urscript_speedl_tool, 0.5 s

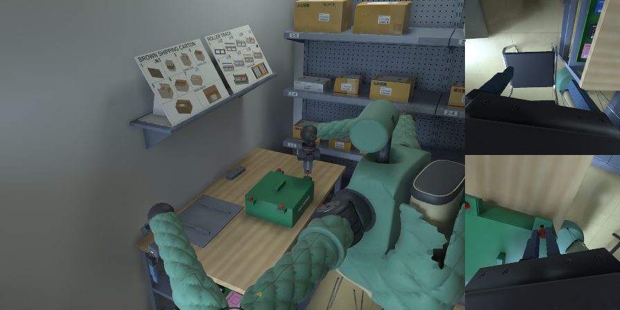R 338 950 1700, 0 100 0, 100 0 -3, 14. L -254 880 955, 0 100 0, 69 0 72, 110. Base. Camera 1103, -2 44 90, 100 5 0

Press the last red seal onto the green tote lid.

speedl(in_tool([0.001, -0.003, 0.018, 0.00, 0.00, 0.00]), a=5) # right
rq_move(239) # right
speedl(in_tool([0.000, 0.000, 0.000, 0.00, 0.00, 0.00]), a=5) # left
rq_move(0) # left
set_base([0.000, 0.000, 0.000])
